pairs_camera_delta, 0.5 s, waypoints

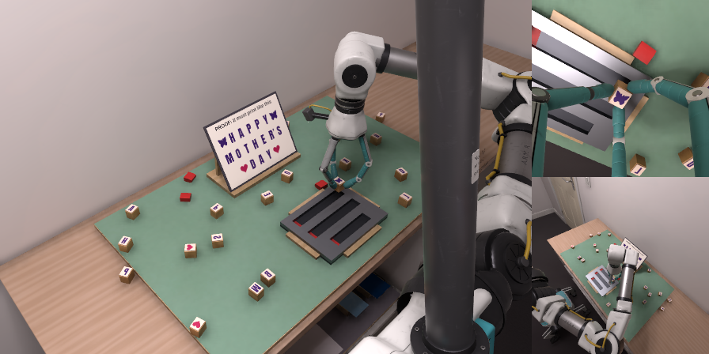R 168 11 1063, 0 76 65, 73 -45 51, 20, tips 0 -15 198, 16 7 199, -16 7 199. Base. Camera 780, 0 -75 -66

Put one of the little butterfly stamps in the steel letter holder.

position x=+1 y=+1 z=+4 rotation rx=+0.8 ry=-0.1 rz=-0.6 grip=-15 thumb thumb_x=+0 thumb_y=+5 thumb_z=-1 index index_x=-14 index_y=-5 index_z=-4 middle middle_x=+14 middle_y=-4 middle_z=-4 | base forward=+0 left=+0 turn_left=+0.0
